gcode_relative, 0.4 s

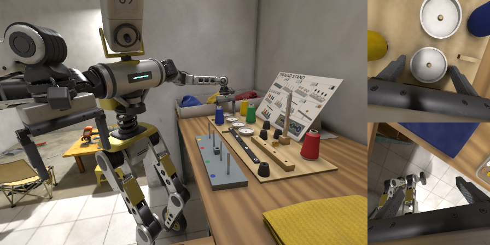R 310 -347 1037, 0 0 -100, 0 -100 0, 110. L 213 564 836, 19 -18 -97, -70 -71 0, 93. Base. Camera 681 -445 1208, -60 72 -35, 79 61 -9

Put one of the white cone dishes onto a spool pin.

T2 G91 G1 X0.0 Y0.0 Z0.0 A0.0 B0.0 C0.0 S63.7
